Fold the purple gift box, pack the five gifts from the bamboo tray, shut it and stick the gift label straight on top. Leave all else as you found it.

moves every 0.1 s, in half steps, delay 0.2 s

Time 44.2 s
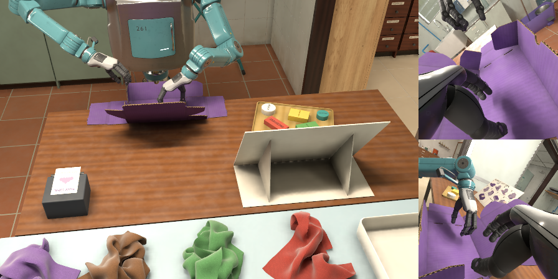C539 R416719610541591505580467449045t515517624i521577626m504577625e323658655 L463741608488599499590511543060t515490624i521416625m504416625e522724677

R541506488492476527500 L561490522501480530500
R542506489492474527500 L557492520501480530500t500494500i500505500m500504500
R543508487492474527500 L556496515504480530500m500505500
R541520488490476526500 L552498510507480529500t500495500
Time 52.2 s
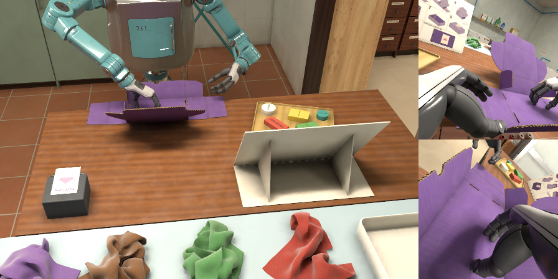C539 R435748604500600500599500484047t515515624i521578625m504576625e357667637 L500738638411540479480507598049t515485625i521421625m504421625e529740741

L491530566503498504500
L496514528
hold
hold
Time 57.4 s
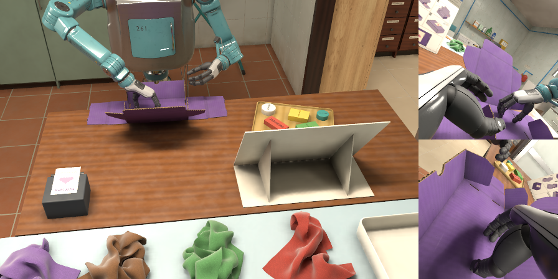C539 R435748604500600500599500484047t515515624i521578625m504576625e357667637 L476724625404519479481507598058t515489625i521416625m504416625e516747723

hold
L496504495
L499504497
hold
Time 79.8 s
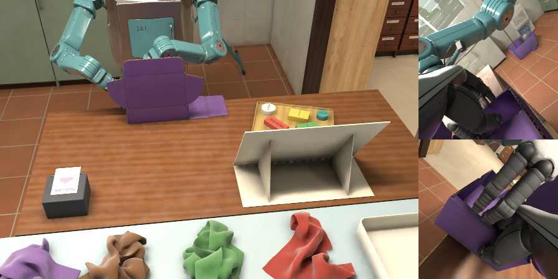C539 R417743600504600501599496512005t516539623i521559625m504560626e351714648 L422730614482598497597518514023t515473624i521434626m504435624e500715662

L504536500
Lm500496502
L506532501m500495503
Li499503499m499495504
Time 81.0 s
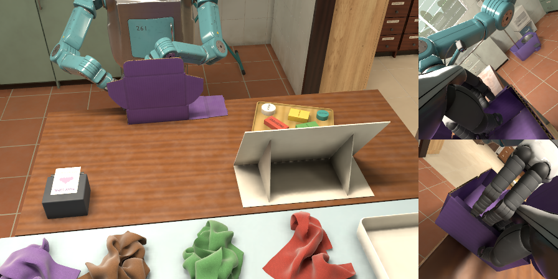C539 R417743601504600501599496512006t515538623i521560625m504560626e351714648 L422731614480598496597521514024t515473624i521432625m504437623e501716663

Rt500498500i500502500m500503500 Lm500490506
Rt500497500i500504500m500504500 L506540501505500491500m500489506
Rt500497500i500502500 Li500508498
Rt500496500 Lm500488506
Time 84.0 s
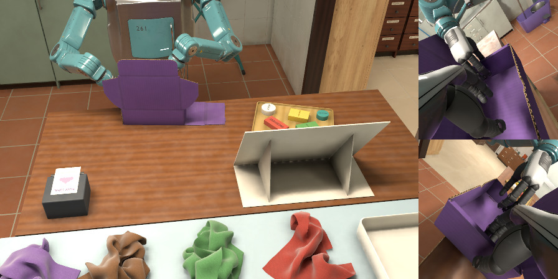C539 R417735600504600501599496511034t515522624i521571625m504572625e351710646 L453738608500600500592500539045t515483624i521423625m504425625e518716668

R472446496506516476500 L510544499m500499500
R471462495509518471500 L503524499
R471470495508520468500 L502524501i500499501m501499501
R472472494507520470500
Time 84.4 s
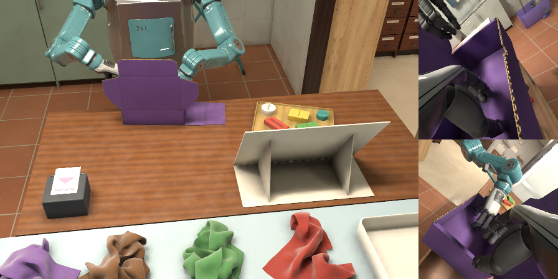C539 R413720600518598503598482502034t515522624i521571625m504572625e345709648 L457748607500600499592500539046t516484624i521423625m504423625e519719671

R472472494507520470500 L502524501
R470470493507520470500 Lt499499501
R469472494507518470500
R471472495507518470500 Lm500499500
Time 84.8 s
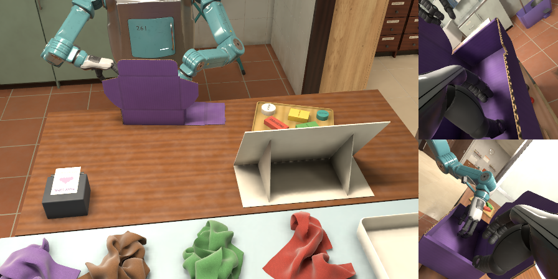C539 R408713599540591503591460486034t515522624i521571625m504572625e339714653 L457748607500600499592501539046t516484624i521424625m504423625e519719671

R473472494508520468500 Lt498499500i500498500
R472470494508520468500 Lt498499500i500497500
R473472494507518470500
R478478495506516476500 Lm499500500
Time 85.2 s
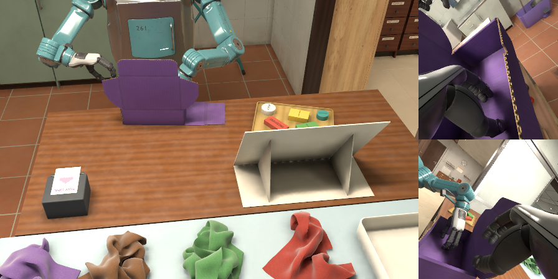C539 R403706599560580501577442472034t515522624i521571625m504572625e334719660 L457748607500600499592500539046t516484624i521424625m504423625e519719671

R489490496 Li500497501
R497498496502502496500
hold
hold
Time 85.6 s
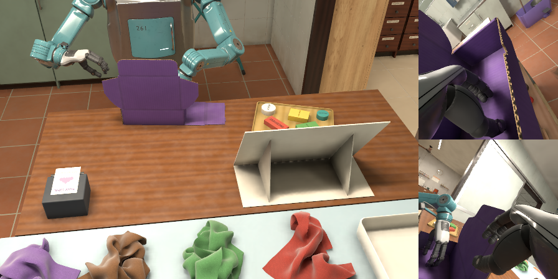C539 R399702598570571497565434463034t515522624i521571625m504572625e333721663 L457748607500600499592500539046t516484624i521424625m504423625e519719671

L502510501t497501500i500494500m501498500
L502496501501502498500t497502500i500493500m501497500
L495492502500508500500t498508500i500488500m500494500
L486492501500512500500t500503500i500494500m500498500
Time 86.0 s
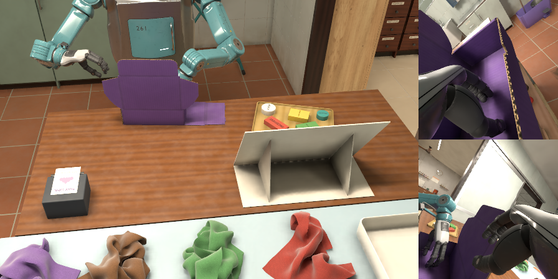C539 R399702598571571498565434463034t515522624i521571625m504572625e333722663 L458748607500600500592500539048t514484624i521421625m504421625e519719671

R499500502 L483494502500514500500t502507500i500496500m500494500
L485498503500516500500t502503500i500501500m500497500
L485498503500516500500t501507500i500497500m500493500
L485498503500516500500t501503500i500499500m500497500
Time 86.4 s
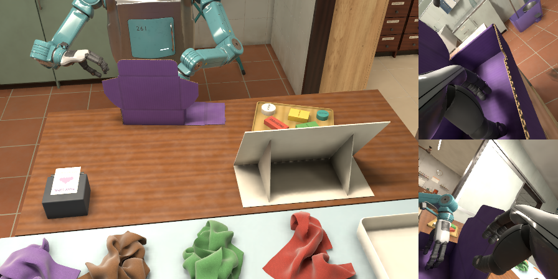C539 R399702598571571498565434463034t515522624i521571625m504572625e333721663 L455747608500600500595500530062t515491625i521413626m504415625e517717669

L485498503500514500500t500506500i500495500m500494500
L486498501500514500500t500503500i500498500m500497500
L486498501500516500500t500506500i500494500m500494500
L483498502500516500500t500503500i500497500m500497500
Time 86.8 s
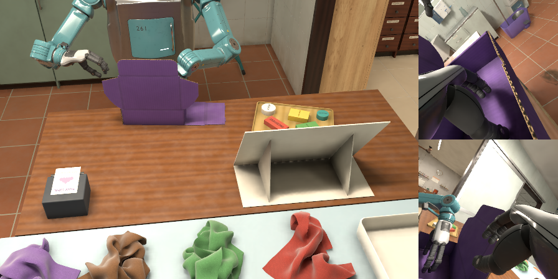C539 R399702598570571498565434463034t515522624i521571625m504572625e333721663 L452746608500600500598500519072t515496625i521410626m504410625e514716667

L485498503500514500500t500506500i500494500m500494500
L484498505500514500500t500503500i500497500m500497500
L482502520500512500500t500504500i500496500m500496500
L481504535
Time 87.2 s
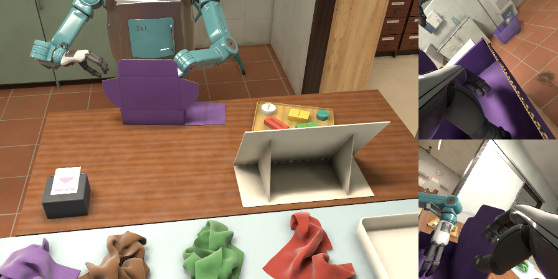C539 R399702598570571498565434463034t515522624i521571625m504572625e333721663 L448746609500600500600500508083t515502625i521404626m504404625e511715665

L484504541500500500500
L486502538500494500500
L488502534500490500500
L489502528500486500500
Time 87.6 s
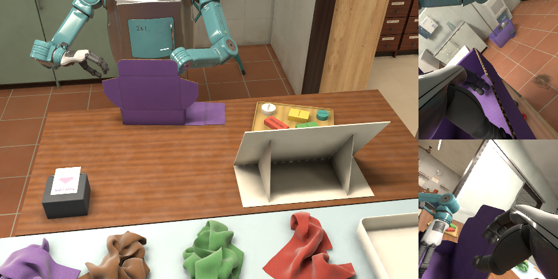C539 R399702598571571498565434463034t515522624i521571625m504572625e333721663 L445746617500600500600500507087t515504625i521402626m504402625e512718667

L490502526502486501500
L491500525502486501500
L494500515
L498500504500496500500t500498500i500502500m500502500
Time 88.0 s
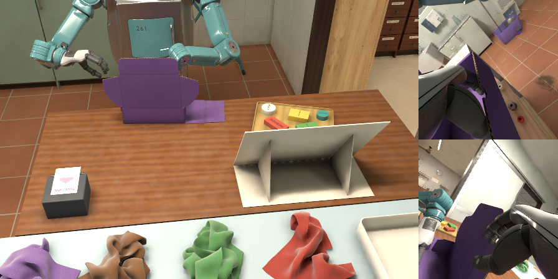C539 R399702598571571498565434463034t515522624i521571625m504572625e333721663 L443746622500600500599500517087t515504625i521402626m504402625e514721671

L504500493500494500500t500497500
L510500485500490500500t501490501i500506501m500504500
L512498482500488500500t501480501i499512501m500508500
L511498481500488500500t500498499i500503499m500504500
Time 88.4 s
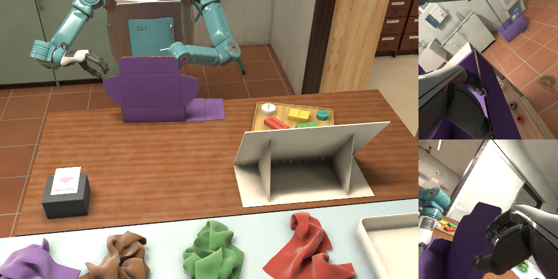C539 R399702598571571498565434463034t515522624i521571625m504572625e333721663 L443746622500600500598500522081t515500625i521405626m504404625e515722671

L511498481500486500500t500503499i500500499m500503500
L512500479500486500500t500501499i500498499m500503500
L512500482500488500500t500489500i500506501m500506500
L512500482500488500500t500497500i500505500m500504500
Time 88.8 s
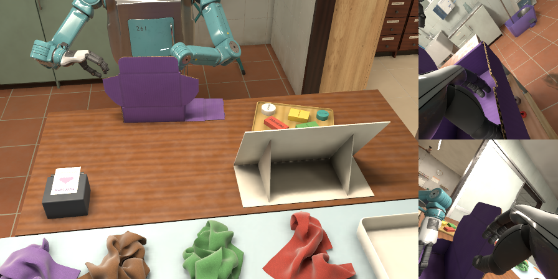C539 R399702598571571498565434463034t515522624i521571625m504572625e333721663 L445746617500600500595500531071t515495625i521409625m504410625e515721671

L516500479498490499500t500498500i500503500
L519502478498492499500t500494500i500505500m500503500
L521504478t499500500i500502500
L524504477t500497500i500503500
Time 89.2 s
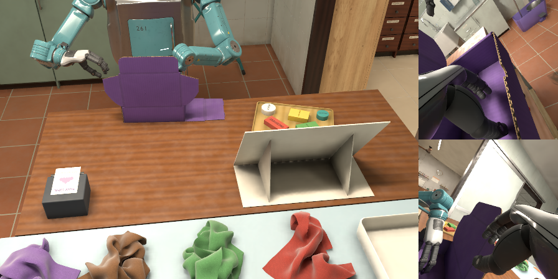C539 R399702598571571498565434463034t515522624i521571625m504572625e333721663 L449746613501600500592500538059t515488625i521415626m504414625e516720671

L526504478t500488498i500508499m500506499
L526508478t500499500i500504500m500504500
L520510481t500496500i500503500
L515514485t500506500i500499500
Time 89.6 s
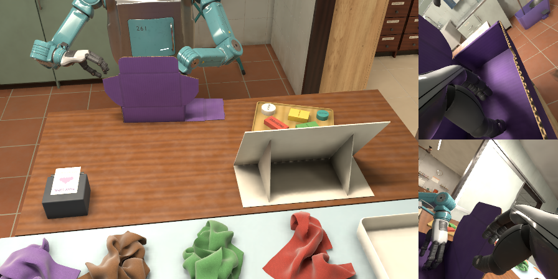C539 R399702598571571498565434463034t515522624i521571625m504572625e333721663 L454747608500600500592500539044t515480624i521422625m504420625e517719670

L509518491i500499500
L506522497
L505524498t499504500
Lt498505501i500498500
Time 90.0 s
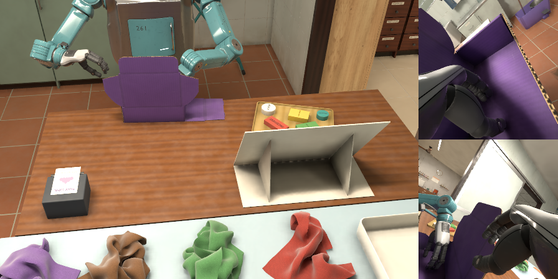C539 R399702598571571498565434463034t515522624i521571625m504572625e333721663 L455748607499600499592501538047t516483624i521422625m504420625e517719670

hold
Lt498506501
Lt497506501
R502496492504504493500 Lt497507501i499497501
R504488484511512483500 Lt496507501
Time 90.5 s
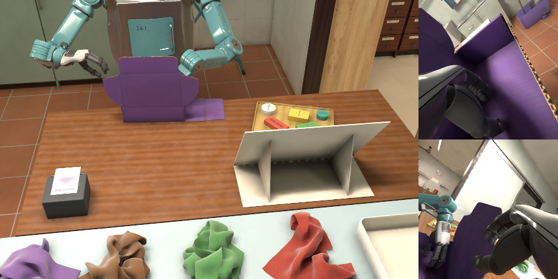C539 R399702598571571498565434463034t515522624i521571625m504572625e333722663 L455748606500600499592500538047t517483624i522422625m504421625e517719670

R507484479516516475500 Lt496508500i499497500
R510482478517518473500e508516511 Lt496508500i499496500
R510482478517518473500 Lt496509500
R509482480520518472500 Li499496500
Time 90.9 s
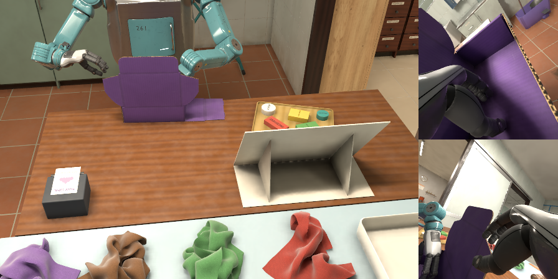C539 R401698595580559496550429451034t515522624i521571625m504572625e335724665 L455748606500600499592500538047t516483624i521422625m504420625e517719670

R509482480520520472500 Lt495510500
R510482478517520473500 Li500496500
R510482478517518473500
R510482478518518471500 Lt495510501i500496501
